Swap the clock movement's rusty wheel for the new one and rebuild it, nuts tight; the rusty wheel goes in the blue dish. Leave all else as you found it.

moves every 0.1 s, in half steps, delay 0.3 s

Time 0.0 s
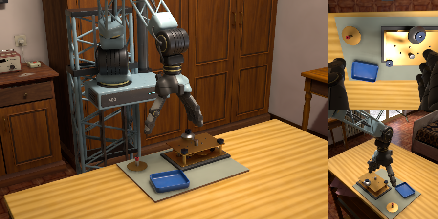C521 R508638573499600500588501548152t500408676i530590678m500590678r470590678e451506651

hold
Ri500503499r500503499
Ri500513494r500513494
Ri500520490r500520490
Ri500528483r500528483
Ri500522485r500522485
Ri500512491r500512491
Ri500506495r500506495
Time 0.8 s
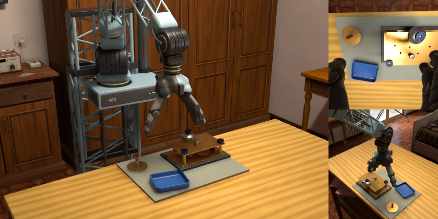C521 R508638573499600500588501548152t500408676i530610668m500590678r470610668e451506651

Ri500503497r500503497
hold
R511500504500518500500t500504500i500502498m500497500r500502498
R527498511500548500500t500507500m500493500
R542498515500572500500t500510500m500490500
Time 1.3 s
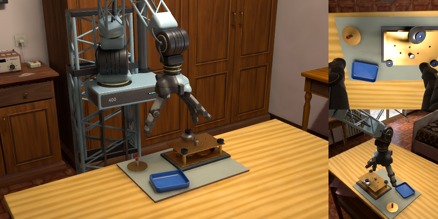C521 R508638573499600500588501548152t500407676i530622659m500590678r470622659e451506651

R548498518500582500500t500510500m500490500
R548498518502584500500t500510499m500490499
R548498518500584500500t500508499m500490499
R548498518500584500500t500507500m500489500
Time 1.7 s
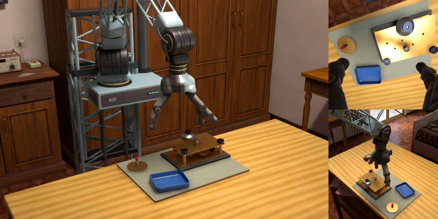C521 R513638575499600500599501514142t500416676i530622660m500581679r470622660e455506652

R547498520500584500500t500506500m500489500
R548498518500584498500t500507500m500489500
R546500518500584500500t500507500m500489500
R544500518500582500500t500508500m500489500
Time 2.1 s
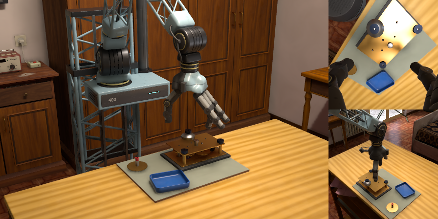C521 R523637579499600500590501457119t500425676i530622660m500568678r470622660e462506654

R536498514500566500500t500508500m500489500
R521498508t500509500m500488500
R506498503500510500500t500509499m500488500
Rt500509499m500488500
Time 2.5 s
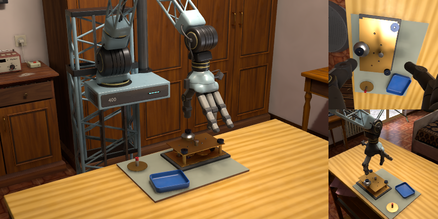C521 R532637582499600500552500415098t500433676i530622660m500555678r470622660e470506657

Rt500509500m500488500
Rt500509500m500488500
Rt500510500m500489500
Rt500511500m500495500
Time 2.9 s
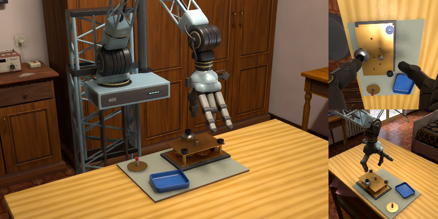C521 R534637583499600500544500410072t500444676i530622660m500539678r470622660e472507658

Rt500512500m500496500
Rt500512500
Rt500512500
Rt500504500
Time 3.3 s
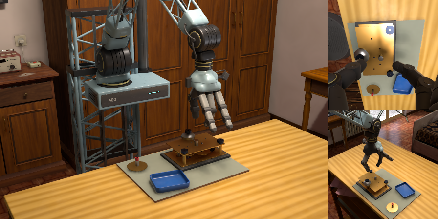C521 R533637583500600500544500410053t500454676i530622660m500530678r470622660e472507658

Rt500507498i500501499m500487496r500501499
Rt500501500i500503497m500499500r500503497
R500500500500502500500t500504500
R495502505500530500500t500503501
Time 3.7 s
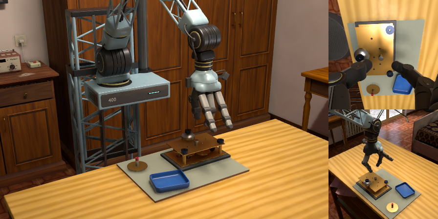C521 R533637583500600500544500410040t500464676i530622660m500528678r470622660e472507658

R490506510500566500500t500504501
R487508516500592500500t500504499i500502498m500493498r500502498
R487508516500598500500t500501500i500504496m500501500r500504496
R487508516500596500500t500501500
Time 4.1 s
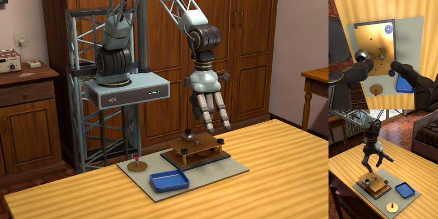C521 R533637584500600500525500403035t500469676i530621660m500526678r470621660e472506659

R487506516500596500500m500504501
R487506518500596500500
R487506516500596500500
R487508516500596500500
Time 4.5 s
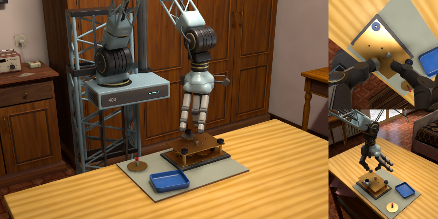C521 R530639587500600500466500406033t500470676i530621661m500526678r470621661e474505663

R485508516500596500500
R485508516500596502500e507496517
R487506516502596502500
R487508514500598500500
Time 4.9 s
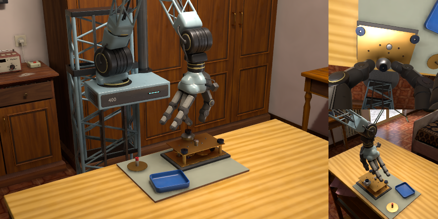C521 R528640590500600500415500448033t500471676i530621661m500527678r470621661e476504668

R487508516500596500500
R485508518500596500500
R487506516500596500500
R487506516500598500500
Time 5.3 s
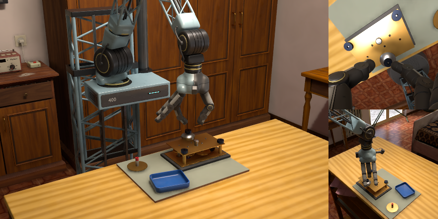C521 R525642594500600500402500521033t500471676i530621661m500527678r470621661e479503672

R489506514500580500500
R493504507500544500500
hold
hold
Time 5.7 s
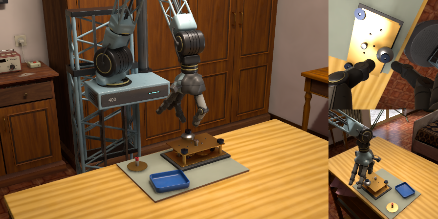C521 R522643596501600500430501572033t500471676i530621661m500527678r470621661e480503676

hold
R500512500
R500526500
R500532502
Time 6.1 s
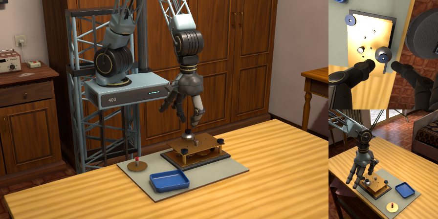C521 R522644597501600500439501579033t500471676i530621661m500527678r470621661e481503677

R500530502
R498526500500500500500
R498526500
R500516500
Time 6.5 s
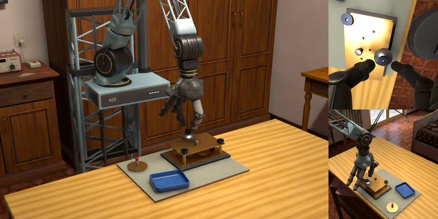C521 R522649597500600500439500579033t500471676i530621661m500527678r470621661e484504675

R500506500
hold
hold
Rt500503500i500504496m500497500r500504496
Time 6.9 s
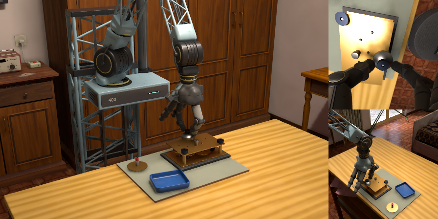C521 R522653597500600500439500579033t500471676i530621661m500527678r470621661e485505673

R500500500500498500500t500505500m500496500
R500500500500496500500t500505500m500495500
Rt500505500m500495500
R500500500500496500500t500505500m500496500
Rt500502500m500495500
R500500500500496500500t500503499i500504496m500496499r500504496
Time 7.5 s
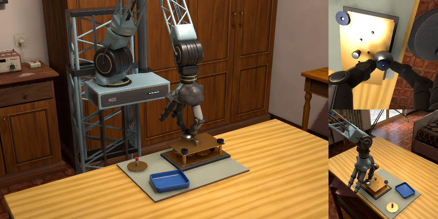C521 R522653597500600500438500578026t500474676i530620661m500523678r470620661e485506673

R500500500500490500500t500507497i500501499m500489495r500501499
R500500500500460500500t500512495i500497502m500482492r500497502
R500500500500430500500i500494505m500482493r500494505
R500498500500438500500t500512496i500494505r500494505
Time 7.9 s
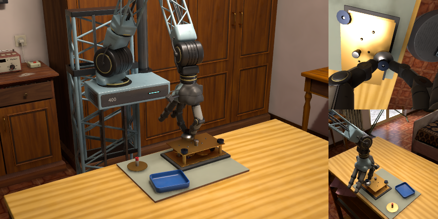C521 R522653597500600500435500576021t500477676i530620661m500521678r470620661e485506673

Ri500496503r500496503
Ri500497502r500497502
Ri500497502m500482493r500497502
R500498500500500500500
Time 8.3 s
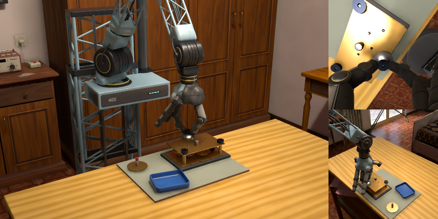C521 R522653597500600500412500548018t500478675i530612668m500520677r470612668e483505671

R500498500500482500500i500498501r500498501
R500498500500448500500
R500498500500418500500i500497501r500497501
R500498500500404500500i500496502r500496502
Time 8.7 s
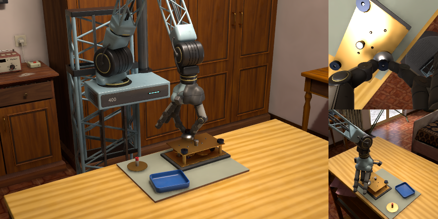C521 R522653597500600500412500547018t500478675i530609670m500520677r470609670e483505671

R500498502500402500500i500495503r500495503
R500498502500404500500i500494503r500494503
R500498500500404498500
R500498500500404498500
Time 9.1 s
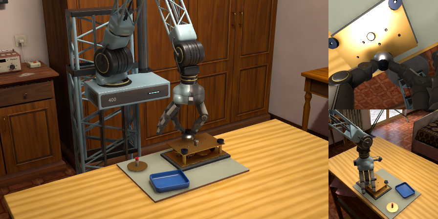C521 R522653597500600500400500493018t500478675i530604672m500520677r470604672e480505669

R500498500500402500500i500496501r500496501
R500498502500402500500
R500500502500404500500i500496501r500496501
R500498500500404498500
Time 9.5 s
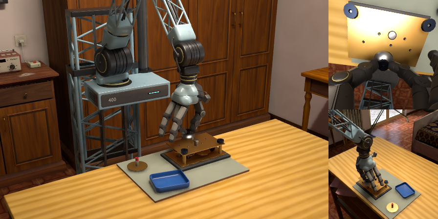C521 R522653597500600500432500426018t500478675i530598675m500520677r470598675e474504665

R500498500500404498500
R500498500500402500500
R500498500500402500500
R502498500500404500500
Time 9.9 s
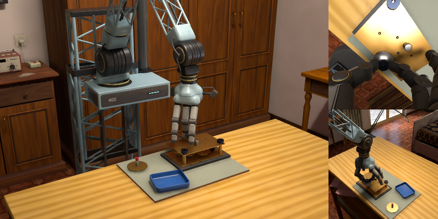C521 R522653597500600500485500401018t500478675i530594676m500520677r470594676e471504663

R500498500500404498500
R500498500500404500500
R500498500500402500500
R502498500500402500500
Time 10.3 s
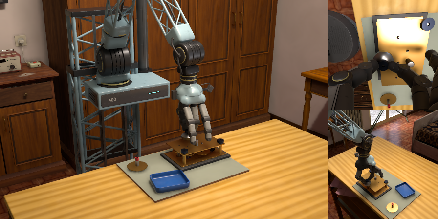C521 R522653597500600500550500413018t500478675i530594676m500520677r470594676e467504660

R502498500500400498500e469504478
R502498500500398498500
R500498500500398500500
R502498500498400500500
